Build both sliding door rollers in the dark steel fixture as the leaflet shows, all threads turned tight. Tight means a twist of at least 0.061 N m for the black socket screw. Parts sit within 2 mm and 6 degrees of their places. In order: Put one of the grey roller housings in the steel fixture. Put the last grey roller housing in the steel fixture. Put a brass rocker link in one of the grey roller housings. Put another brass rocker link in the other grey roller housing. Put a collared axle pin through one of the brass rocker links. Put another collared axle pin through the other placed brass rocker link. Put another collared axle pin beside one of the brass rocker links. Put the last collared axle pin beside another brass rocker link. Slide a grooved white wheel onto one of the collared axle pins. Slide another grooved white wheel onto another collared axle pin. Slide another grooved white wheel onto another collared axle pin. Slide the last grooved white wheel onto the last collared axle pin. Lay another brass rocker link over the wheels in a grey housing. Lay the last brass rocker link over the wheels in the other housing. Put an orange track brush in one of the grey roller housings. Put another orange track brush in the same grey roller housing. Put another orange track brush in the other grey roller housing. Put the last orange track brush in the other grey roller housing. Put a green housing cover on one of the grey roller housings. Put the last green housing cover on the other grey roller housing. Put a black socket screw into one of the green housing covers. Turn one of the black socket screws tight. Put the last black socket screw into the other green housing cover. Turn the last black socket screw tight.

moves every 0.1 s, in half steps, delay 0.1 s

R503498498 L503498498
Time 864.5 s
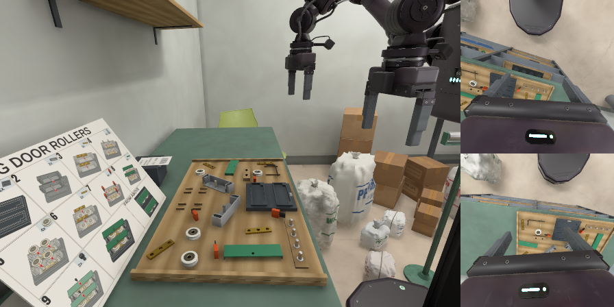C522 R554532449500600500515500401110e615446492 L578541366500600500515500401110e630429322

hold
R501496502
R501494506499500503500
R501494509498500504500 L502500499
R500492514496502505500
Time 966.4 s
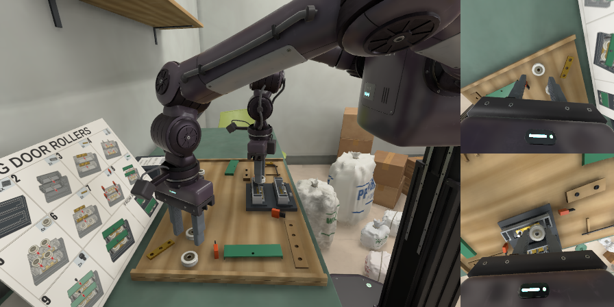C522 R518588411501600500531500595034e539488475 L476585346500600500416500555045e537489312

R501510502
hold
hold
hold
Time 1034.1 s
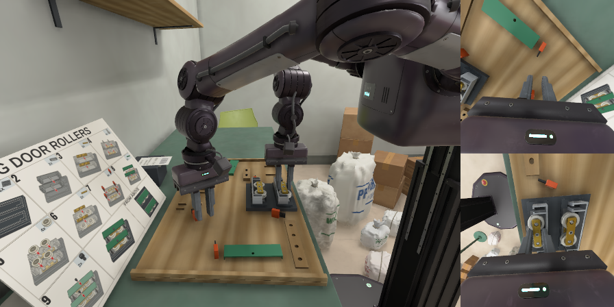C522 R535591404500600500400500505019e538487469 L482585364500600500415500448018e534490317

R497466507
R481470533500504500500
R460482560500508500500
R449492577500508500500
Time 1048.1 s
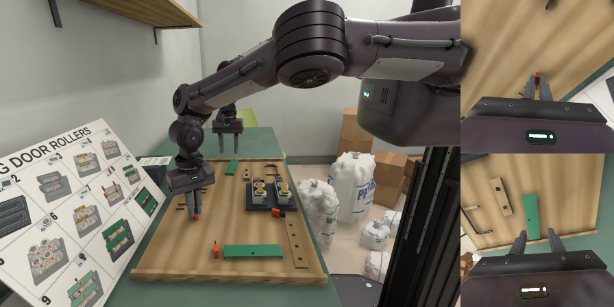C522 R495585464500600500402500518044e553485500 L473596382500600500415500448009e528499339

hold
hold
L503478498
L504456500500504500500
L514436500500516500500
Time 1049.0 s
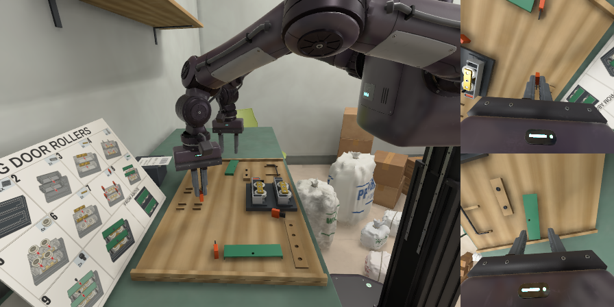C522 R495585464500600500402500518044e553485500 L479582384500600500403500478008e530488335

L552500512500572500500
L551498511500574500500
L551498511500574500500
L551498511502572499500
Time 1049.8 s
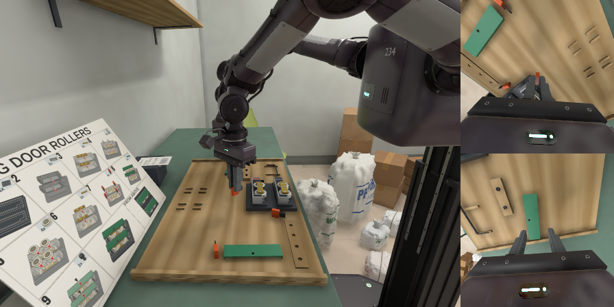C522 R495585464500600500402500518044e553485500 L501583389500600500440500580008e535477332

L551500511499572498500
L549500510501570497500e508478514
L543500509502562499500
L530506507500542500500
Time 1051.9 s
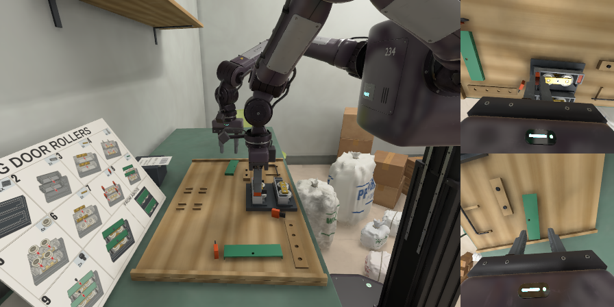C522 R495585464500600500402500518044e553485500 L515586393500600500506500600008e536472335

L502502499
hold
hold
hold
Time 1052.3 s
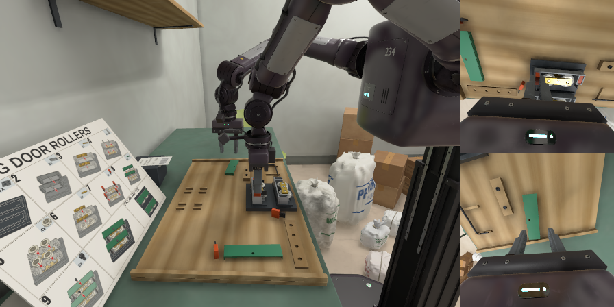C522 R495585464500600500402500518044e553485500 L515587393500600500506500600008e536473335

L503506498
L502514499
L502514499
L501510497e492518498
L502506499
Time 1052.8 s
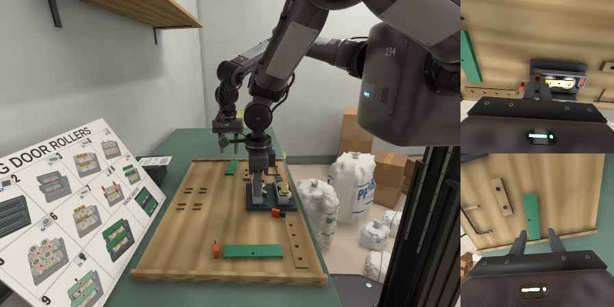C522 R495585464500600500402500518044e553485500 L515589393500600500506500600008e535474336

L503502498
hold
hold
L502498499501498502510
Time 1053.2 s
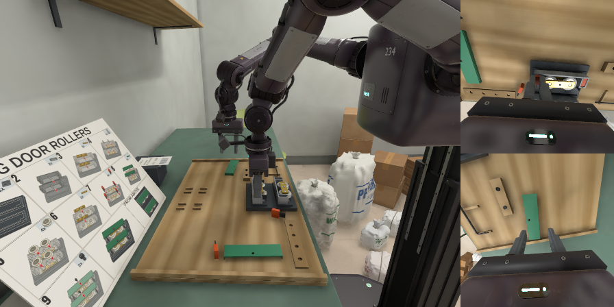C522 R495585464500600500402500518044e553485500 L515590393500600500506500600008e535476335

L502498499501498502506
L502498499500500500500
hold
hold
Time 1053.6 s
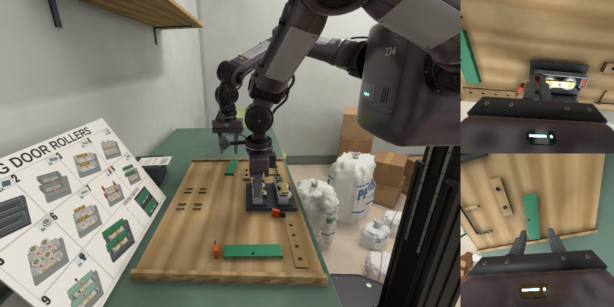C522 R495585464500600500402500518044e553485500 L515590393500600500505500600009e535476335

hold
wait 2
L503484498
L506470494500504500500
L525474475500526500500
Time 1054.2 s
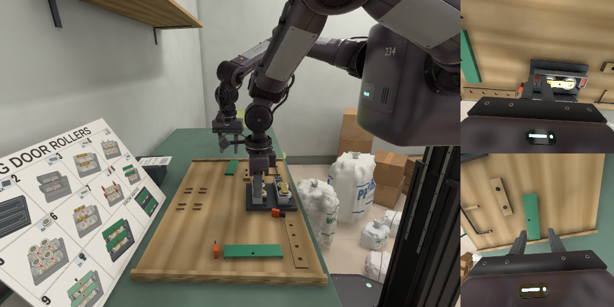C522 R495585464500600500402500518044e553485500 L515589393500600500506500600014e535475335

L544488456500546500505
L546500453500548500500e509500454
L540510461500540500500e500522455
L526520474500526500500e496524474
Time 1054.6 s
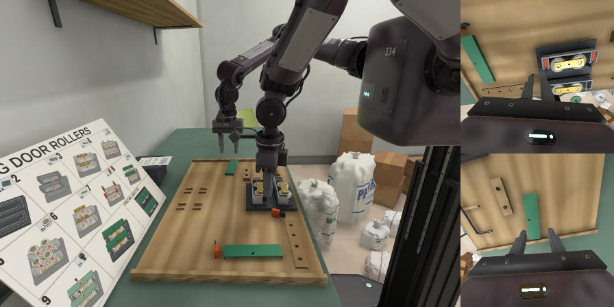C522 R495585464500600500402500518044e553485500 L522586386499600500533500594014e538472327

L513524487500512500500
L507526493499506498500
L503524498
L502514499
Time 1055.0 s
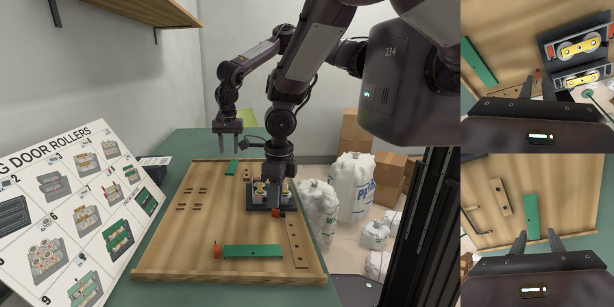C522 R495585464500600500402500518044e553485500 L526591382500600500545500589019e537476323

hold
L502498499
hold
hold
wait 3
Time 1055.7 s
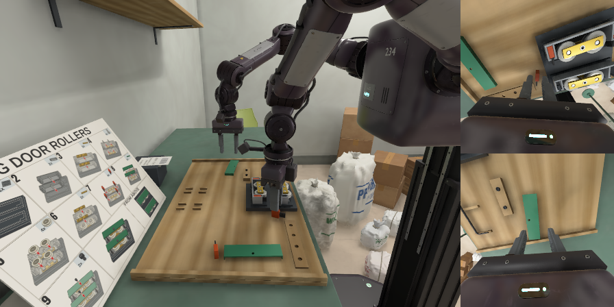C522 R495585464500600500402500518044e553485500 L526593382500600500545500589019e537477324

hold
L502506499501498502500
L502514499501496502500
L502516499
L502514499
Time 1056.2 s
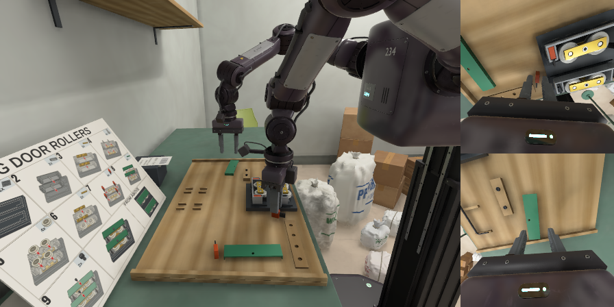C522 R495585464500600500402500518044e553485500 L526595382499600500544500590019e536478324

hold
hold
L502498499500500500481
hold
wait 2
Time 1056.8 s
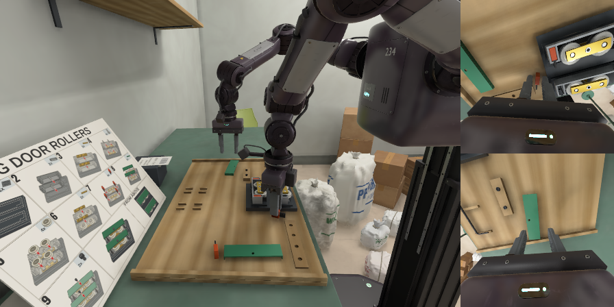C522 R495585464500600500402500518044e553485500 L526596382500600500544500590019e535479325

hold
hold
hold
hold
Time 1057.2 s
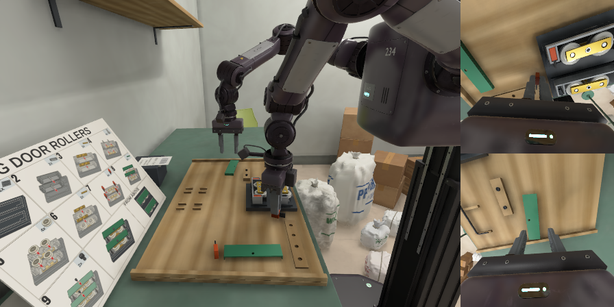C522 R495585464500600500402500518044e553485500 L526596382500600500544500590008e535479325

L502480499
L503460501500498500500
L511440510500488500500
L518430522500474500500
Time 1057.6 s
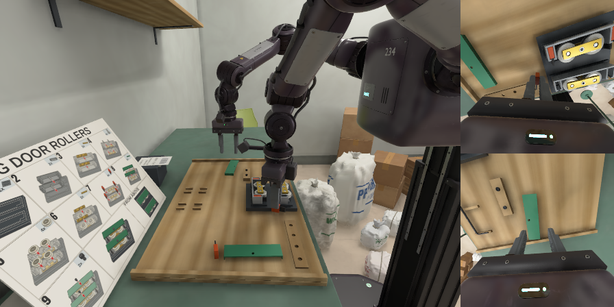C522 R495585464500600500402500518044e553485500 L526590382500600500542500591008e537477323

L525452536500458500500e503482520
L529486543499450498500e489502535
L523508533499462498500e484514531
L512514516500480500500
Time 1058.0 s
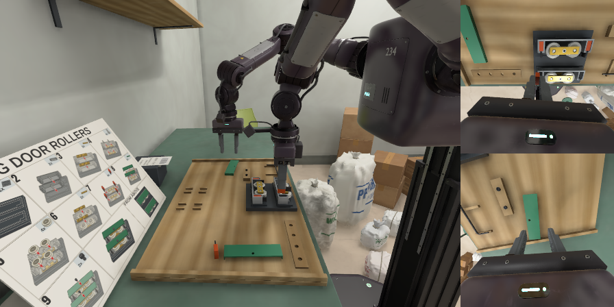C522 R495585464500600500402500518044e553485500 L531582390500600499512501599008e538473327

L506510506503492501500
hold
L502500496500500500500
L503498498
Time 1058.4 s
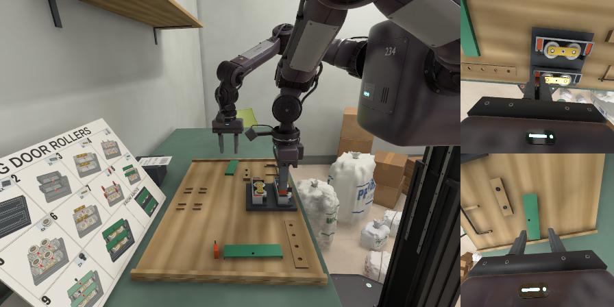C522 R495585464500600500402500518044e553485500 L532584392500600500506500600008e536475329

hold
hold
hold
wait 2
L502504496
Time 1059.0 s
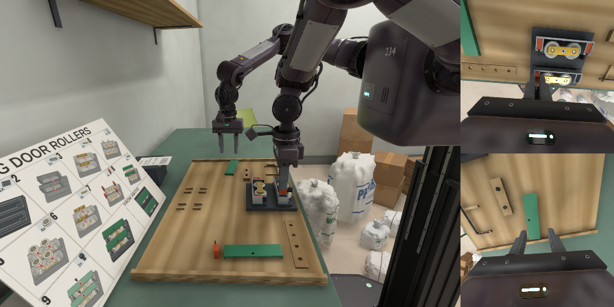C522 R495585464500600500402500518044e553485500 L532584392500600500506500600008e536475329

L504508495
L503506498
L502502499
L502502499
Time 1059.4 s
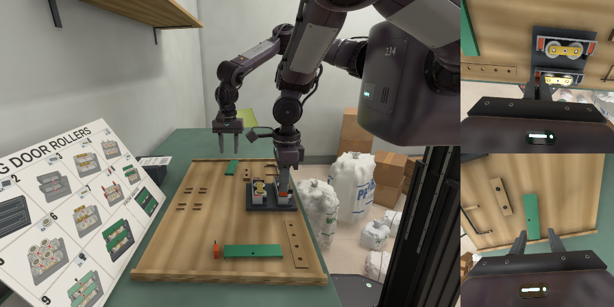C522 R495585464500600500402500518044e553485500 L532586391500600500506500600008e536476329

hold
L502502499
hold
hold
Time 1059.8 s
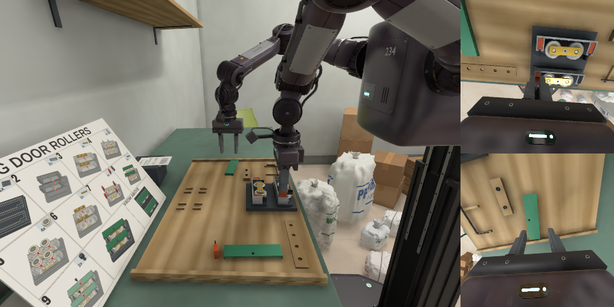C522 R495585464500600500402500518044e553485500 L532586392500600500506500600008e535476329

hold
L503508498
L503516498
L501516497
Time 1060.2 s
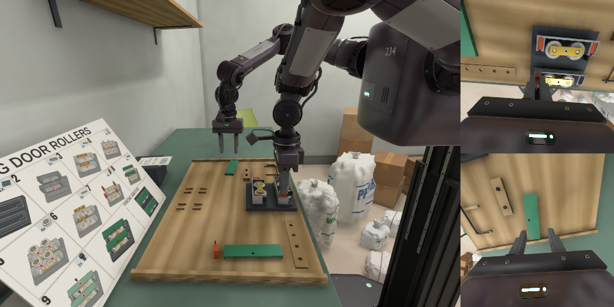C522 R495585464500600500402500518044e553485500 L533588391500600500506500600008e535477329

L501512497
L502506499
hold
hold
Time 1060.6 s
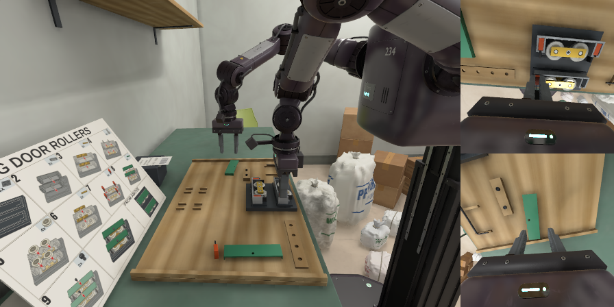C522 R495585464500600500402500518044e553485500 L532590391500600500506500600008e534479330

L503498498500500500510
L502500499500500500506
L502500499
hold
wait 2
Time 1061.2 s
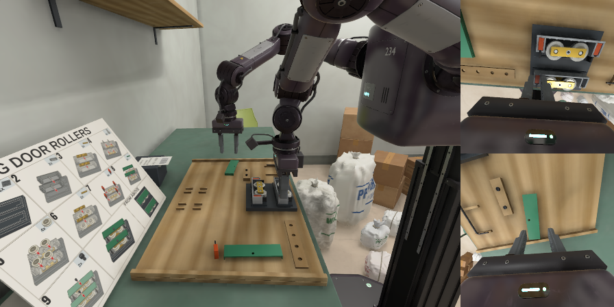C522 R495585464500600500402500518044e553485500 L533590391500600500506500600014e534479330

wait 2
L500480496500498500500
L494464490500490500505
L472472470500464500500
L449490449500440500500e511504453
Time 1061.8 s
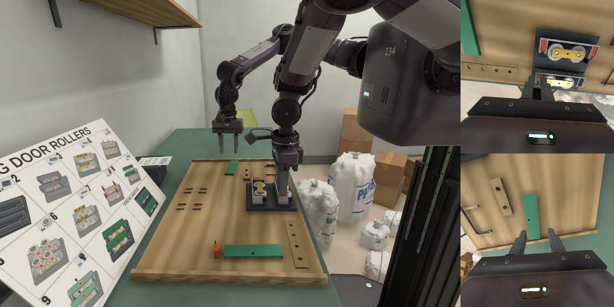C522 R495585464500600500402500518044e553485500 L531585390500600500499500600014e536477328

L439500439500430500500e512510450
L437500436500426500500e511516453
L438498437500426500500e510518456
L439498439498426501500e509518461
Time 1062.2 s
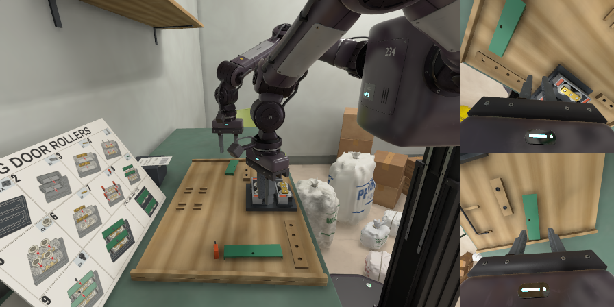C522 R495585464500600500402500518044e553485500 L517585376500600500447500585019e538479317

L440500438498428501500e507518470
L439500439500428500500e507514474
L439498439500426500500
L439498439498428501500
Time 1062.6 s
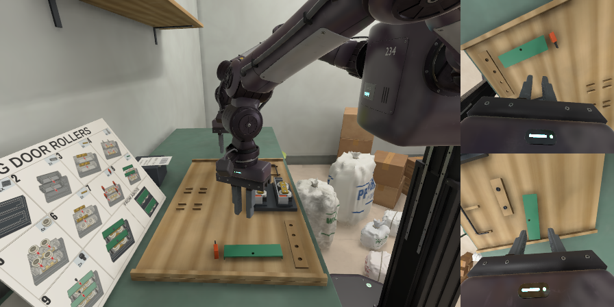C522 R495585464500600500402500518044e553485500 L503585363501600500409501542019e541482309

L444502443498432501500
L451506451498440501500
L464516466501458502500
L481524481501476502500
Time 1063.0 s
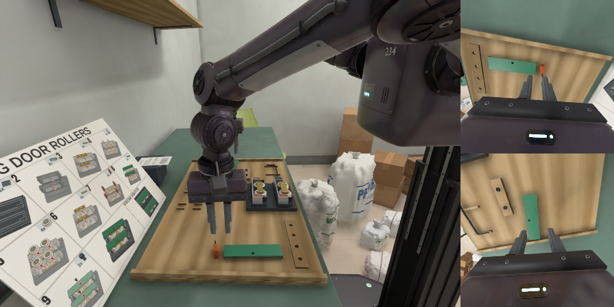C522 R495585464500600500402500518044e553485500 L490586351501600500400501494019e541487305

L495528492498490501500
L499526498498498501500
L502516499
hold
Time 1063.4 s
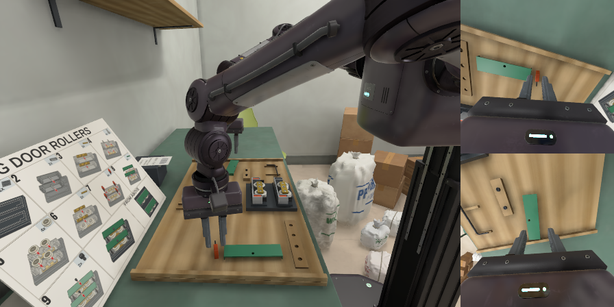C522 R495585464500600500402500518044e553485500 L489593349501600500401500486019e540490306

L503498501
hold
hold
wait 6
L503506501
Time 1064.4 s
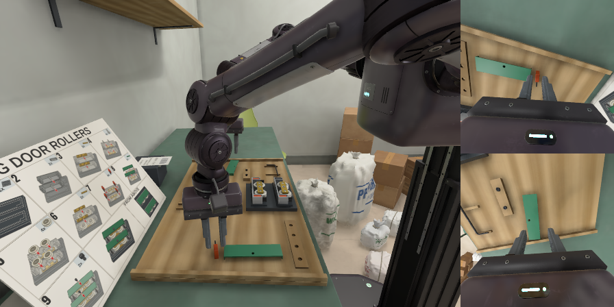C522 R495585464500600500402500518044e553485500 L489593349500600500401500487019e540491306

L501512502
L501516502
L503514501
hold
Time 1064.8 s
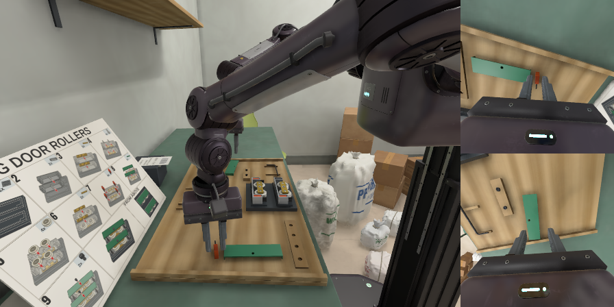C522 R495585464500600500402500518044e553485500 L488596349500600499401500487019e539492306

hold
L503498501500498500481
hold
hold
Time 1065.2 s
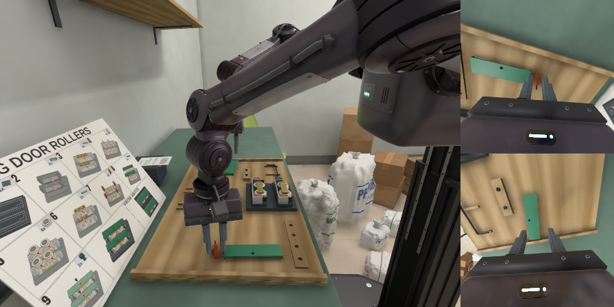C522 R495585464500600500402500518044e553485500 L489596349500600500401500486019e539493306

L502500499
hold
hold
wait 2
L502482499
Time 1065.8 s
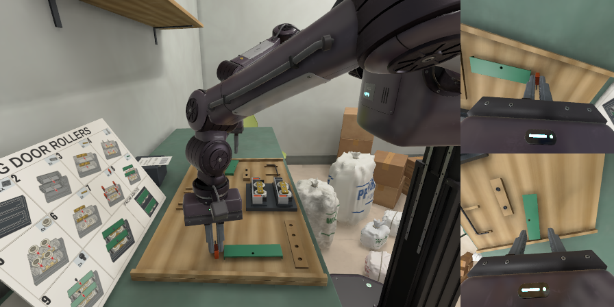C522 R495585464500600500402500518044e553485500 L488596349500600500401500486008e539493306

L504460502500502500500
L510438513501510502500
L520430525500520500500
L538452550500538500500
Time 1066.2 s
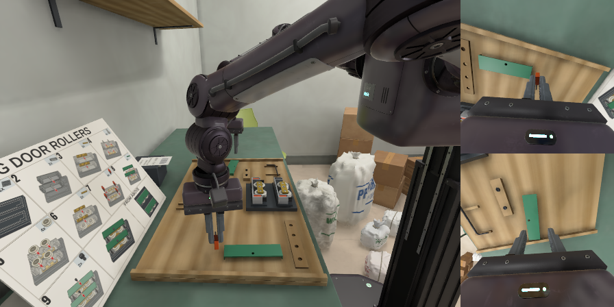C522 R495585464500600500402500518044e553485500 L489589351500600500401500489008e541489305

L553482573500554500500
L558496582499560498500e483484541
L556498583500562500500e481482549
L556500583500562500500
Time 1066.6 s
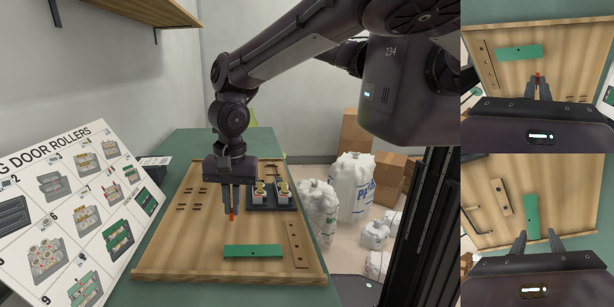C522 R495585464500600500402500518044e553485500 L499582365500600499404500526008e540484310

L558498582502562499500
L560498581502562499500
L558500582500562500500
L558500582500562500500e485488571
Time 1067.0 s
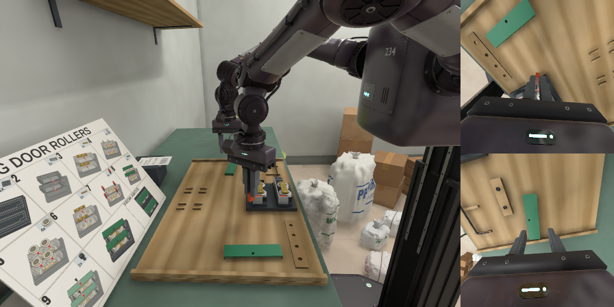C522 R495585464500600500402500518044e553485500 L511582384500600500427500568008e536481321

L558498582500562500500e489486570
L558498582502562499500e493490575
L558498579502562499500
L553498573501556502500
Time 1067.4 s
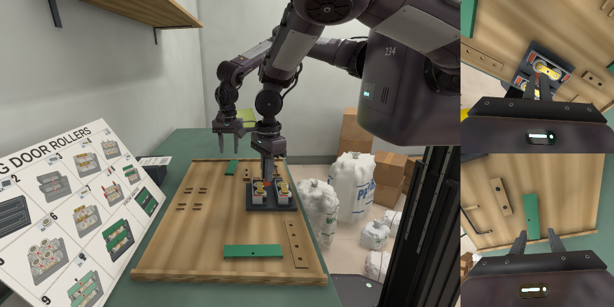C522 R495585464500600500402500518044e553485500 L524582402500600499468501595008e533478337

L546500563501548502500
L530508540502532499500
L515514517502516499500
L507510503
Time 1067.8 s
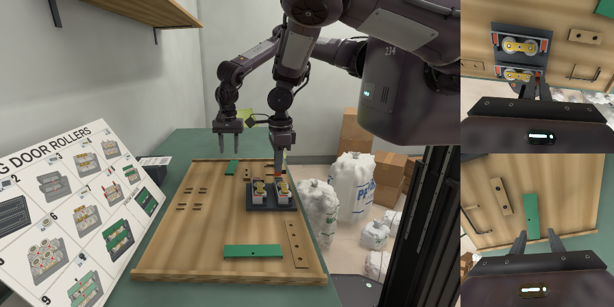C522 R495585465500600500402500518044e553485500 L533583416500600500504500600008e533478351

hold
hold
hold
hold
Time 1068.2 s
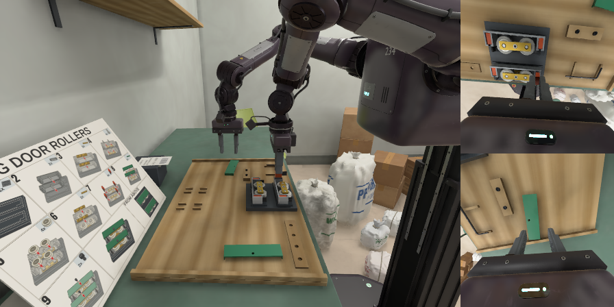C522 R495585464500600500402500518044e553485500 L534585417500600500506500600008e533479352

hold
hold
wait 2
L501502497
L501506497
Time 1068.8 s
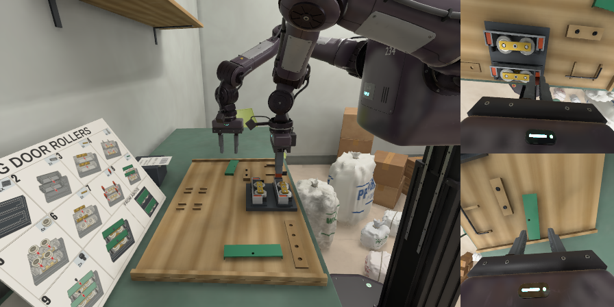C522 R495585464500600500402500518044e553485500 L534585417500600500506500600008e533479352

L503506498500498500500
L503504498
hold
L501502497
